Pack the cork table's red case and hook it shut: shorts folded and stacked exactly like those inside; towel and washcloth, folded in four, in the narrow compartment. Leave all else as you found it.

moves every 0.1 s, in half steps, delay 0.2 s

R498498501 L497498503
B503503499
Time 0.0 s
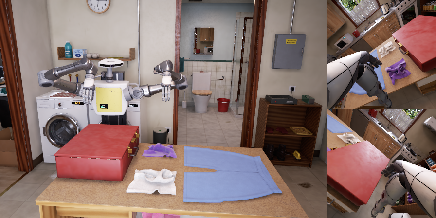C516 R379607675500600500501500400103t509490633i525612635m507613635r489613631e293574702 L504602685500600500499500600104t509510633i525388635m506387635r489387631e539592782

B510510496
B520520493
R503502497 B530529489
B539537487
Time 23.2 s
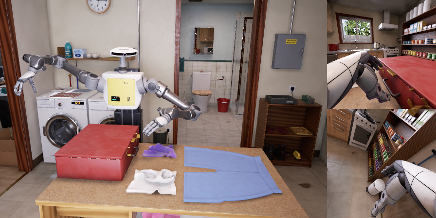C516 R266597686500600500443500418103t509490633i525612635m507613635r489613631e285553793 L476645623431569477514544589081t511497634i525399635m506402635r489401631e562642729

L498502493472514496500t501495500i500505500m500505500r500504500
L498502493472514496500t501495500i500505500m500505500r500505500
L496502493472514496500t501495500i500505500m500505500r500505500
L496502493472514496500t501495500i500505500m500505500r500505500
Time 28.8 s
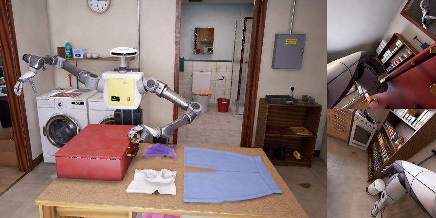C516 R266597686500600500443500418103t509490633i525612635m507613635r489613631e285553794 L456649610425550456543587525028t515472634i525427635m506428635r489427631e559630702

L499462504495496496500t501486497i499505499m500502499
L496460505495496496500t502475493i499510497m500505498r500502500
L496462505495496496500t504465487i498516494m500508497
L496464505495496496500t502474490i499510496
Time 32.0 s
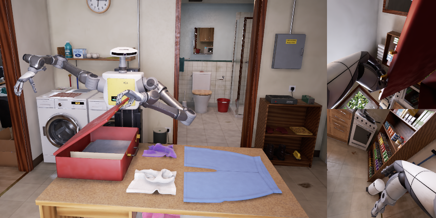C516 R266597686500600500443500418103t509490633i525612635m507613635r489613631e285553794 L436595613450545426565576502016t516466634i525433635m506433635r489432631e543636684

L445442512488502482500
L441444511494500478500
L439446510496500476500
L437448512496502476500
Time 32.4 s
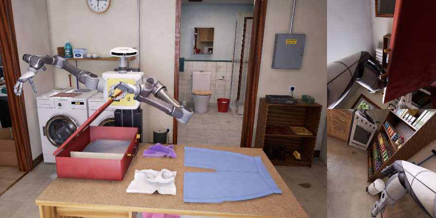C516 R266597686500600500443500418103t509490633i525612635m507613635r489613631e285553794 L426583614455542422574568494015t516465634i525433635m506433635r489433631e536624670

L435450511496502476500
L433452510499500475500
L430456512499500475500t501494498
L428460511498500477500
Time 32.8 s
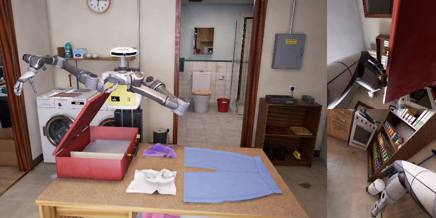C516 R266597686500600500443500418103t509490633i525612635m507613635r489613631e285553794 L414575615461547421583556492015t516464634i525433635m506433635r489433631e529610660

L428464511498500477500
L428466511499500475500
L426470511497500474500t501495499
L424472512496502476500t501496499
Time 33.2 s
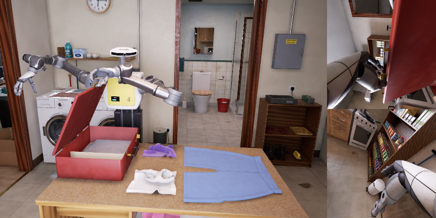C516 R266597686500600500443500418103t509490633i525612635m507613635r489613631e285553794 L400568616470552420591541493014t516464634i525433635m506433635r489433631e516591651

L424476512498502477500
L424480512498500477500t501496499
L422484512496500476500
L426488511498500477500t501497499
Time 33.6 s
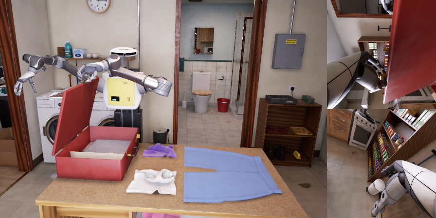C516 R266597686500600500443500418103t509490633i525612635m507613635r489613631e285553794 L385563618479556420597524492015t516464634i525433635m506433635r489433631e499575646

L454492510498500485500
L484496506
hold
Lt501496500
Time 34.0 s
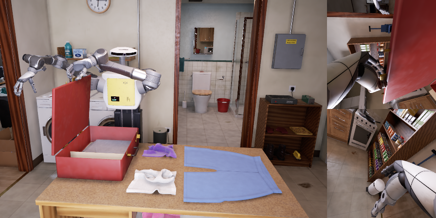C516 R265598686500600500443500418103t509490633i525612635m507613635r489613631e285553794 L371561619489557418599508492016t516465634i525433635m506433635r489433631e483564646

L501498502
L495498503501500498500
L491498502501500496500t500499500
L489498501501502496500
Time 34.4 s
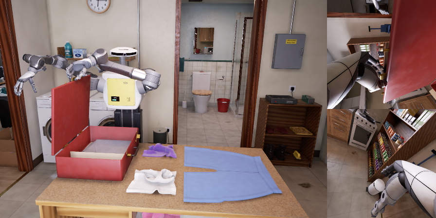C516 R266597686500600500443500418103t509490633i525612635m507613635r489613631e285553794 L371561619488557418599509492014t516464634i525433635m506433635r489433631e483564646

L489498501501502496500
L489498501t500498499
L489498503499500496500
L489498503
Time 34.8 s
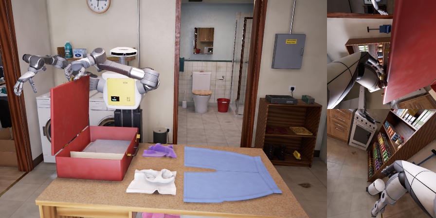C516 R266597686500600500443500418103t509490633i525612635m507613635r489613631e285553794 L369560619489558419599506491016t516465635i525433635m506433635r489433631e480562646

L489498503499500496500
L489498503
L489498503499500498500
L489500503499500496500
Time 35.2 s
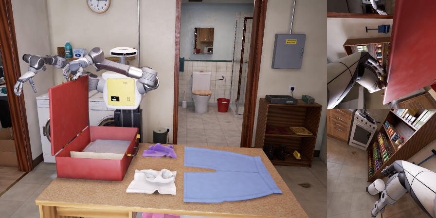C516 R266597686500600500443500418103t509490633i525612635m507613635r489613631e285553794 L366560619491558419600503491017t516466634i525433635m506433635r489433631e477560647

L489500503t501496499
L489498503501500496500
L489498503
L508498502499500502500
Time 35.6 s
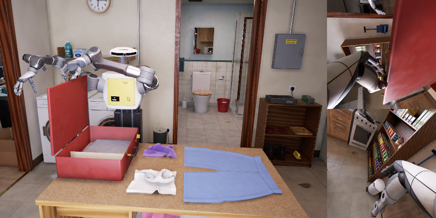C516 R266597686500600500443500418103t509490633i525612635m507613635r489613631e285553794 L364561619493558419600500491016t516466634i525433635m506433635r489433631e474559647

hold
hold
Lt500501500
Lt500502501
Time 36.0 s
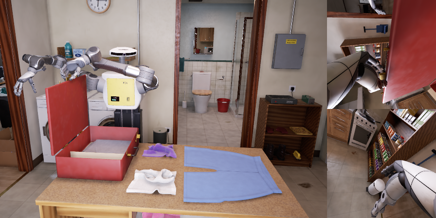C516 R265597686500600500443500418103t509490633i525612635m507613635r489613631e285553794 L364561619493558419600500491014t516463634i525433635m506433635r489433631e475559647

Lt500503501
L499496502
L497496503499500498500
L493494504
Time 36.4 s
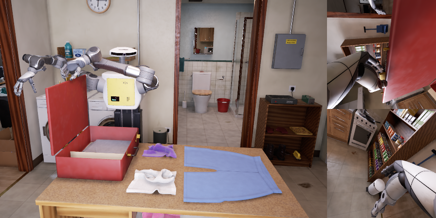C516 R266597686500600500443500418103t509490633i525612635m507613635r489613631e285553794 L364560619493558419600501491016t516465634i525433635m506433635r489433631e474559647

L490494506499500498500
L490496506499500498500
L490498506499502496500
L489498503499502496500t501497499
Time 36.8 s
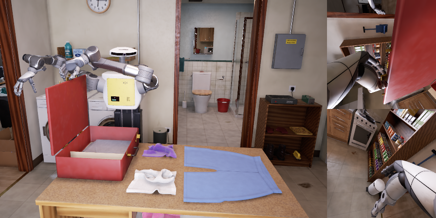C516 R266597686500600500443500418103t509490633i525612635m507613635r489613631e285553794 L362560620494557418600498491019t515468635i525433635m506433635r489433631e472558648

L489498503499500496500t501496499
L489498503t501495499
L488498505499500498500t501495499
L488498505499500496500t501494499
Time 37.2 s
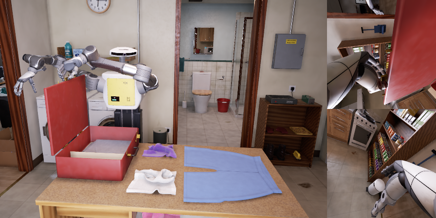C516 R266597686500600500443500418103t509490633i525612635m507613635r489613631e285553794 L359560620495557418599495491019t515468635i525433635m506433635r489433631e469556649

L491498504
L491498504501500496500t501494499
L490500506
L488500505499500496500
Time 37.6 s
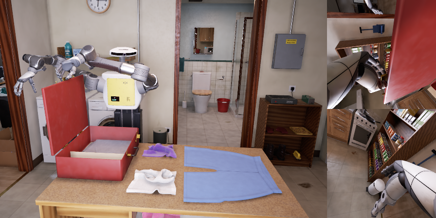C516 R266597686500600500443500418103t509490633i525612635m507613635r489613631e285553794 L357560620497557418599493491017t516466635i525433635m506433635r489433631e466555649

L488500505
L488498505499500496500
L491498504
L491498504499500498500
